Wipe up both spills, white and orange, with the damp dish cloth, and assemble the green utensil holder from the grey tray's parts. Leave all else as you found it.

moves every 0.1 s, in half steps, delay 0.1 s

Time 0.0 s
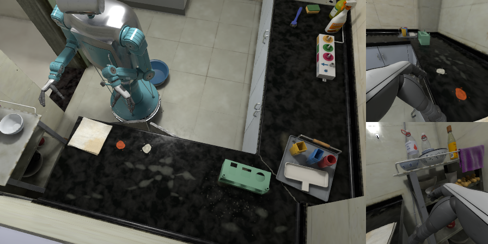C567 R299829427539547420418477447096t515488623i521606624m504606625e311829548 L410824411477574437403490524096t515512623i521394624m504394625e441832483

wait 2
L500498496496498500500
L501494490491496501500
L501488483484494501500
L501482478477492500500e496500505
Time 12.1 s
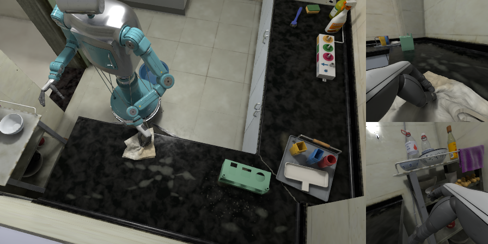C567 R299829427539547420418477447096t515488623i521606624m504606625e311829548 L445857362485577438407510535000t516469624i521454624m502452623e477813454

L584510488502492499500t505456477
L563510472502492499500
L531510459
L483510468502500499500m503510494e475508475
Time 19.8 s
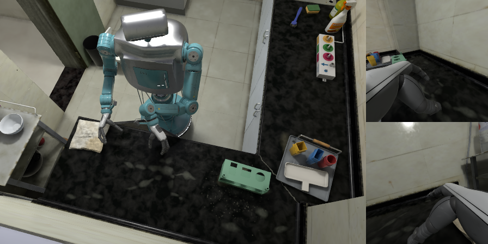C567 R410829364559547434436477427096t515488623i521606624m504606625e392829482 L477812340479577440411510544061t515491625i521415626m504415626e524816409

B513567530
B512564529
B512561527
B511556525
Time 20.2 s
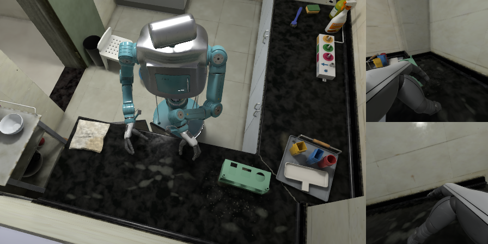C567 R449829351565547440443477421096t515488623i521606624m504606625e419829467 L518813333484577438407510536061t515491625i521415626m504415626e557816405

B510552523
B509547521
B509541518
B507535516
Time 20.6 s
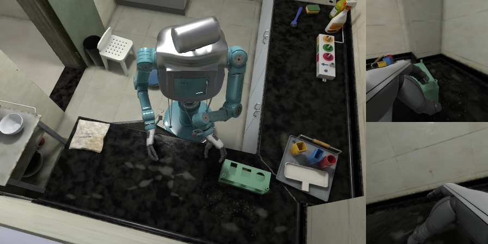C567 R480829343569547444448477417096t515488623i521606624m504606625e441829457 L550812330489577437405510530061t515491625i521415626m504415626e582816405

B506529513
B505522510
B503515507
B502508504
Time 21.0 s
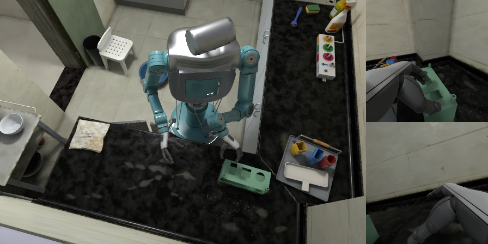C567 R496829340571547447451477416096t515488623i521606624m504606625e452829453 L567812329491577437404510526061t515491625i521415626m504415626e595816405

hold
hold
hold
hold
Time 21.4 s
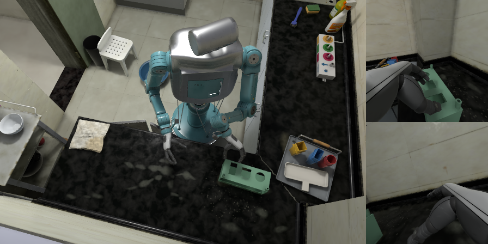C567 R497829339571547447452477415096t515488623i521606624m504606625e452829453 L568812329491577437404510526061t515491625i521415626m504415626e595816405

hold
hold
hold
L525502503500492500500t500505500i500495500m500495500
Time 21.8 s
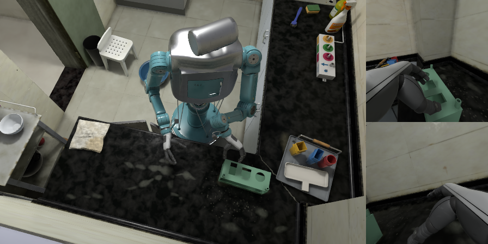C567 R497829339571547447452477415096t515488623i521606624m504606625e452829453 L568812329491577437404510526061t515491625i521415626m504415626e595816405

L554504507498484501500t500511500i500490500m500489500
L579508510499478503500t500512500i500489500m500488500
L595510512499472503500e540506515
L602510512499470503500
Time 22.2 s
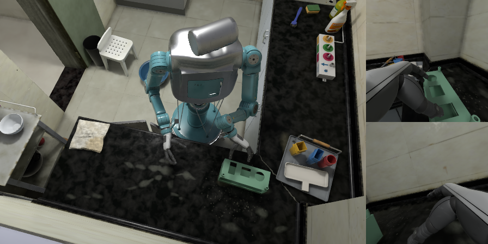C567 R497829339571547447452477415096t515488623i521606624m504606625e452829453 L583814331500577436401509511084t515503625i521404626m504403626e601818408

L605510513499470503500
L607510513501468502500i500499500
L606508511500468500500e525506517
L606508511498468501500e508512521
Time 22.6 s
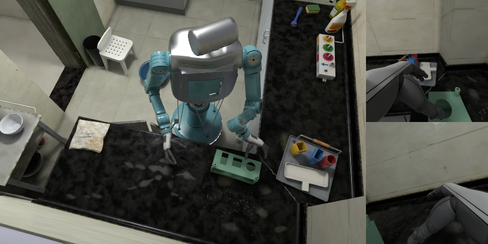C567 R497829339571547447452477415096t515488623i521606624m504606625e452829453 L606816333513577437401507489086t515504625i521402626m504402626e609819412

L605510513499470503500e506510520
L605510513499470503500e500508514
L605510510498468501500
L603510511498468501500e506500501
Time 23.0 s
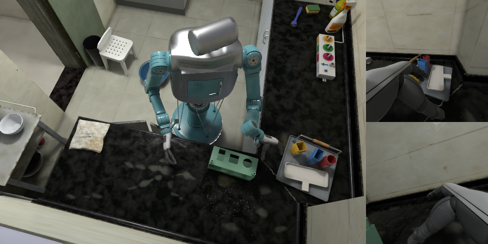C567 R497829339571547447452477415096t515488623i521606624m504606625e452829453 L628818336524577441406505467086t515504625i521402626m504402626e610821415

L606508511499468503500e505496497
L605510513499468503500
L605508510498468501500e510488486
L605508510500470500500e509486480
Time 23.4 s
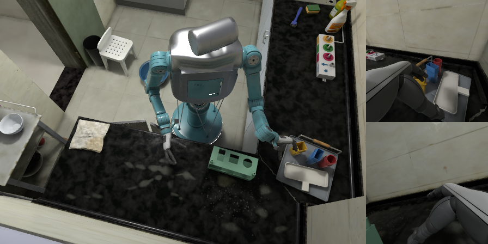C567 R497829339571547447452477415096t515488623i521606624m504606625e452829453 L651819338536577447415503447086t515504625i521402626m504402626e612819414

L603510511501470502500
L603510511499470503500
L605508510498468501500
L605508510498470501500
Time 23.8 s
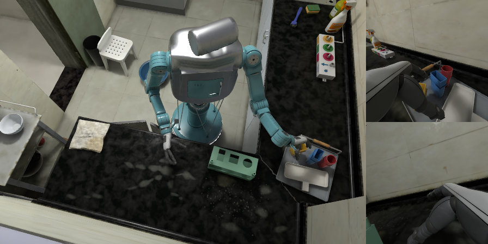C567 R497829339571547447452477415096t515488623i521606624m504606625e452829453 L673822341545577456429501429086t515504625i521402626m504402626e616814408

L600508509499472503500
L582506510499478503500
L561504507500486500500
L533502503
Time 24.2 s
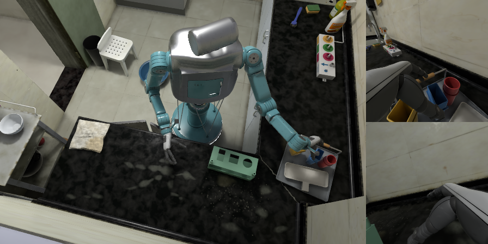C567 R498829339571547447452477415096t515488623i521606624m504606625e452829453 L691823343551578464441500419086t515504625i521402626m504402626e623806403

hold
hold
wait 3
L499500498
hold
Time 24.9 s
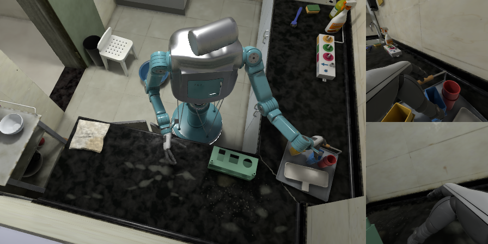C567 R497829339571547447452477415096t515488623i521606624m504606625e452829453 L692823343551578464442501419086t515504625i521402626m504402626e623806403

hold
hold
L502516496498500501500
L507534493498498501500
L509544492
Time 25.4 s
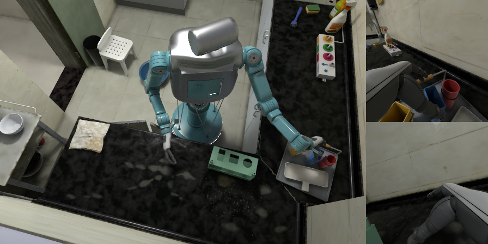C567 R497829339571547447452477415096t515488623i521606624m504606625e452829453 L693827342551578464442500418086t515504625i521402626m504402626e623805403

L510542494
L507538496
L505532497
L502520499
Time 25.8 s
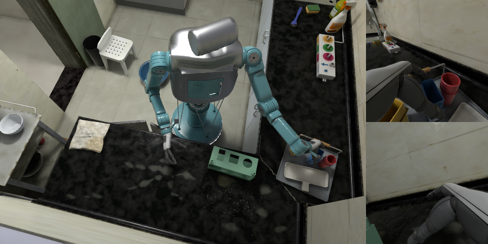C567 R497829339571547447452477415096t515488623i521606624m504606625e452829453 L695834341551578464443500418086t515504625i521402626m504402626e623805402

hold
L500500500
hold
Lm500500499
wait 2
L501500502m500499500
hold
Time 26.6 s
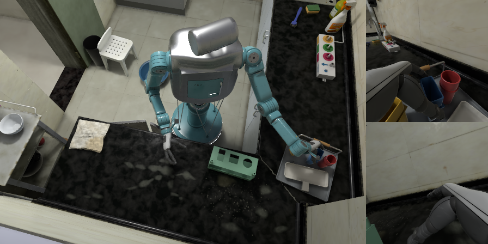C567 R497829339571547447452477415096t515488623i521606624m504606625e452829453 L695835341551578464442500418086t515504625i521402626m504403625e623805402

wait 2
Lt500496500i500504500m500505500
hold
Li500504500m500505500
Lt500497500i500504500m500505501
Lt500496500i500504500m500505500
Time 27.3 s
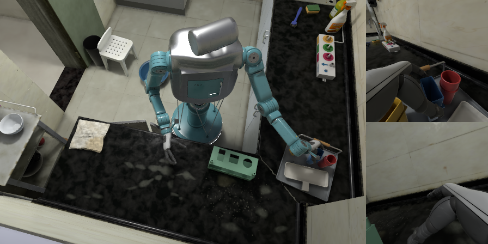C567 R497829339571547447452477415096t515488623i521606624m504606625e452829453 L695835341551578464443500418078t515500625i521406626m504408625e623805402

Li500504500m500505500
Lt500497500i500504500m500505500
Lt500497500i500504500m500505500
Lt500497500i500504500m500505500
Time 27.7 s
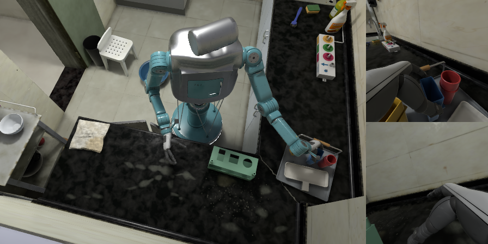C567 R497829339571547447452477415096t515488623i521606624m504606625e452829453 L695835341551578464442500418069t516496625i521411626m504414625e623805402

Lt500501500i500504500m500500499
Li500504500m500499500
Li500499500m500499500
Lt500495500i500501500m500502500
Lt500490500i500503500m500504500
Lt500487500i500507500m500505500
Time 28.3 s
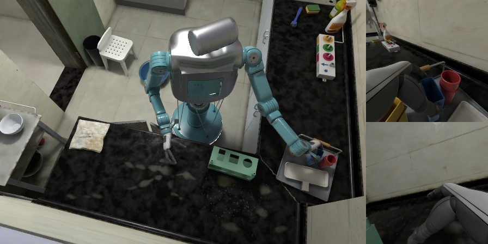C567 R497829339571547447452477415096t515488623i521606624m504606625e452829453 L695835341551578464442500418065t515495625i521414626m504415625e623805402

Li500508500
L500484500t500488500i500509499m500506499
L500458500
L503436501500508500500e514498508
L504426502500522500500i500507500
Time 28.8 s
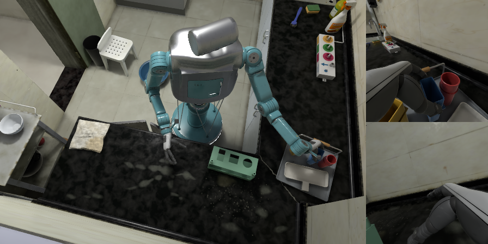C567 R497829339571547447452477415096t515488623i521606624m504606625e452829453 L695830341551578463442500418064t515495625i521416625m504416625e624805402

L502422503500534500500
L502422503500538500500
L497424502500540500500
L489424502500538500500
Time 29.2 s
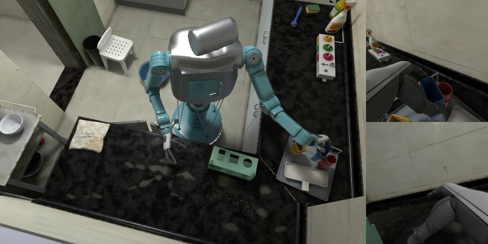C567 R497829339571547447452477415096t515488623i521606624m504606625e452829453 L694812341539578451422500437064t515495625i521416625m504416625e628807408

L476432503500538500500
L459440502500538500500e517506523
L446456501500540500500
L437470501500540500500
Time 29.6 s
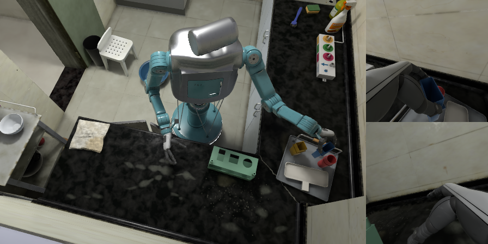C567 R497829339571547447452477415096t515488623i521606624m504606625e452829453 L688800341526578443409500458064t515495625i521416625m504416625e632808413

L430486501500538500500
L427494501500538500500
L426498499500538500500
L428498498498540501500
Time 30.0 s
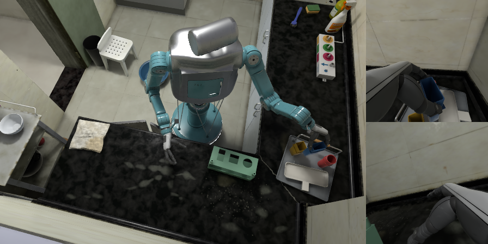C567 R497829339571547447452477415096t515488623i521606624m504606625e452829453 L672797341510578438401500485064t515495625i521416625m504416625e629813417

L428498498498540501500e495516522
L429498500500538500500t502488500
L427498501501538502500
L426498499501540502500
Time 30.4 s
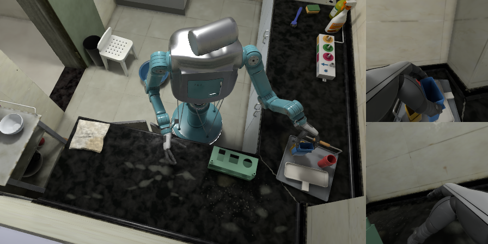C567 R498829339571547447452477415096t515488623i521606624m504606625e452829453 L657797341492578438401500513064t516495625i521416625m504416625e628816421

L428498498500540500500
L428498498500538500500
L426498499500538500500
L426498499500540500500
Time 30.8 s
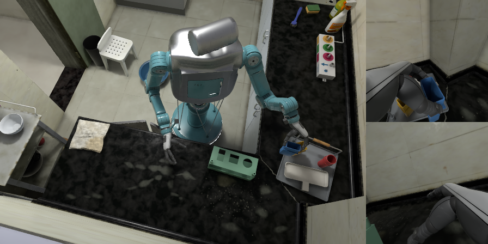C567 R497829339571547447452477415096t515488623i521606624m504606625e452829453 L641797341475578442408500540064t516495625i521416625m504416625e625818422

L428498498501540502500
L427498496501540502500t499488500
L427498496498538501500e496500498
L427498496498538501500
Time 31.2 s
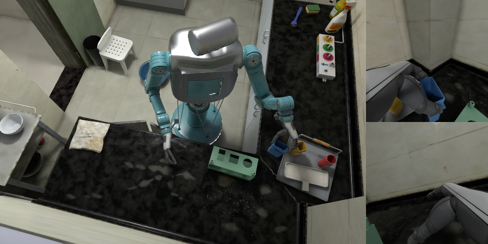C567 R497829339571547447452477415096t515488623i521606624m504606625e452829453 L622796340458578453426500567064t516495625i521416625m504416625e624819422

L425498497500540500500
L424498496500540500500
L426498494500538500500
L427498496501538502500
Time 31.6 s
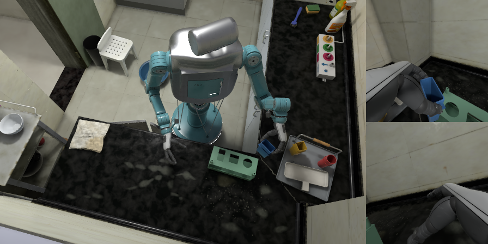C567 R497829339571547447452477415096t515488623i521606624m504606625e452829453 L608796340448578465444500583064t515495625i521416625m504416625e622818419

L425498497501540502500
L424498496498540501500
L424498496498538501500
L424498496500538500500
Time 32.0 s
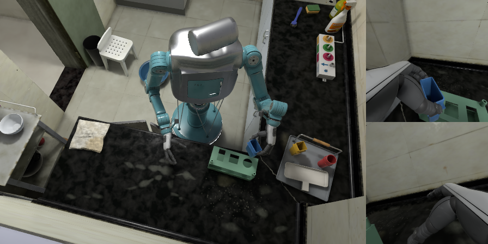C567 R497829339571547447452477415096t515488623i521606624m504606625e452829453 L592796340440578481470500595064t515495625i521416625m504416625e619817415

L424498496500538500500
L424498496500540500500
L424498496501540502500
L424500496501538502500
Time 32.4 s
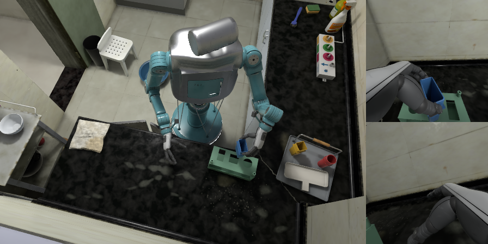C567 R497829339571547447452477415096t515488623i521606624m504606625e452829453 L576796340438578499498500600064t515495625i521416625m504416625e615814408

L424504496500538500500
L424510496498538501500e491484475
L441522497498530501500e499490487
L470538497500518500500
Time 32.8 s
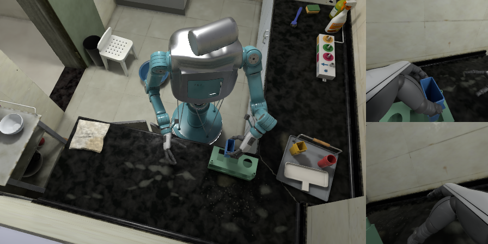C567 R497829339571547447452477415096t515488623i521606624m504606625e452829453 L560797340439578516525500597064t515495625i521416625m504416625e612811403

L490536499500508500500
hold
L500504500
hold
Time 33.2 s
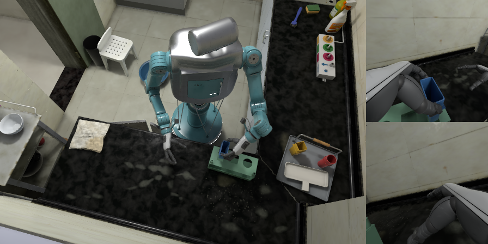C567 R497829339571547447452477415096t515488623i521606624m504606625e452829453 L558803340440578519530500595064t515495625i521416625m504416625e612813405

hold
L499514498501502502500
L498528497
L498538497
L499542498
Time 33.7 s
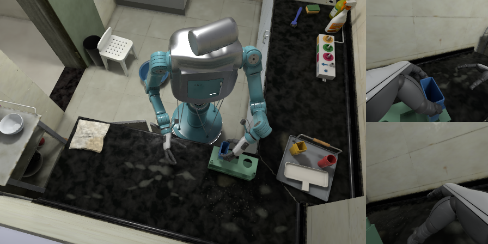C567 R497829339571547447452477415096t515488623i521606624m504606625e452829453 L558806339440577520531499595064t515495625i521416625m504416625e612814407

L500556500
L500564500
L500564500
L500558500t501488500i499507500
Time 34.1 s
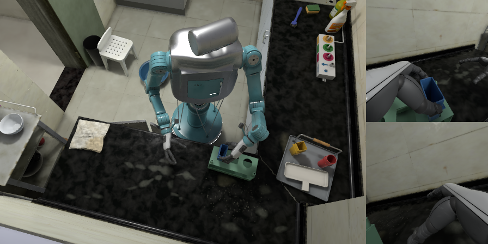C567 R497829339571547447452477415096t515488623i521606624m504606625e452829453 L558818339440577520531499595064t515495625i521416625m504416625e611818412

L502548499
L500534500
L500518500
L500506500
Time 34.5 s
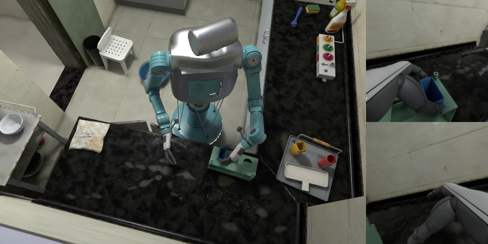C567 R497829339571547447452477415096t515488623i521606624m504606625e452829453 L558827339440577520531499595064t516495625i521416626m504416625e611820415

hold
hold
L500500500t500494500i500504500m500502500
L500502500t499500500i500501500m500501500
Lt500501500i500499500m500499500
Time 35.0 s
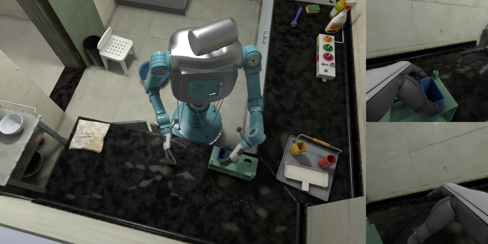C567 R497829339571547447452477415096t515488623i521606624m504606625e452829453 L558828339440577520531499595065t516496625i521416626m504416625e611820415

L500496500t500501500i500498500m500498500
L501472502t500502500i500497500m500497500
L507446500500498500500t500503500i500497500m500497500
L536438501498488501500t500506500i500492500m500491500
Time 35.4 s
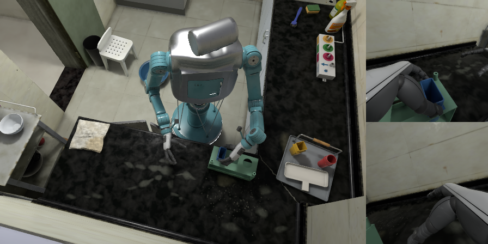C567 R497829339571547447452477415096t515488623i521606624m504606625e452829453 L558822339440577520531499595071t515498625i521413626m504413625e612819414

L569446502498478501500t500504500
L596468503499468503500t500501500e536504532
L608490503499464503500e536510546
L613504503499462503500i500499500e534512554
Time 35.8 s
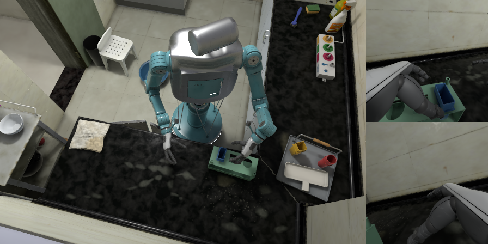C567 R497829339571547447452477415096t515488623i521606624m504606625e452829453 L576815339436577506510501599081t515502625i521406626m504405625e619819419

L613508503498462501500e532510551
L611508504498462501500
L611508504498460501500
L611508504499460503500
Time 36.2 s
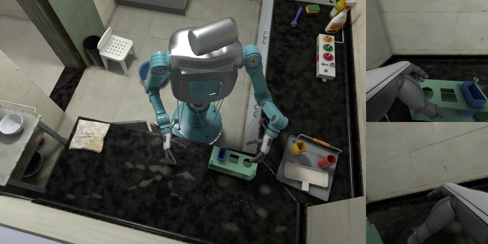C567 R497829339571547447452477415096t515488623i521606624m504606625e452829453 L599816339436576487482502598081t515501624i521405626m504405625e625821429

L611510504499462503500
L608508503498462501500
L610508502498460501500
L608508503498460501500
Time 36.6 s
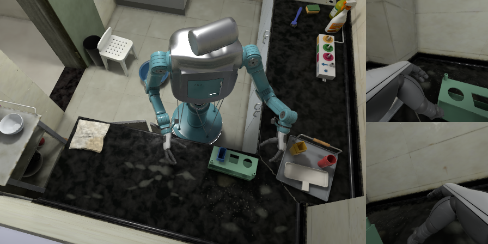C567 R497829339571547447452477415096t515488623i521606624m504606625e452829453 L622818339441574469456503590081t515501624i521405626m504405625e628822437

L608508503498462501500e501502513
L608508503498462501500
L607508502499460503500
L607510502499460503500
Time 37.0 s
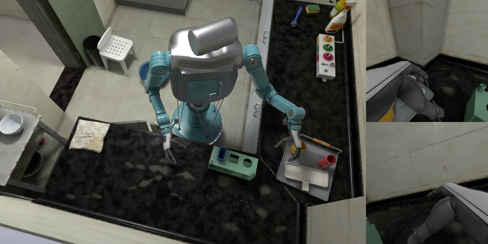C567 R497829339571547447452477415096t515488623i521606624m504606625e452829453 L645819339451573453433502574081t515501624i521405626m504405625e629822439

L607508502497460502500
L607508502498462501500
L607506502498462501500
L609506500498460501500
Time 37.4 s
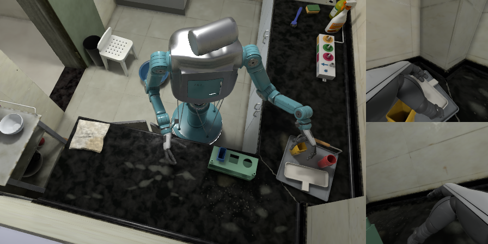C567 R497829339571547447452477415096t515488623i521606624m504606625e452829453 L669821339464571440415502553081t515501624i521405626m504405625e631820437

L607508502498460501500
L607508502498460501500
L606508500498460501500
L605508498498460501500
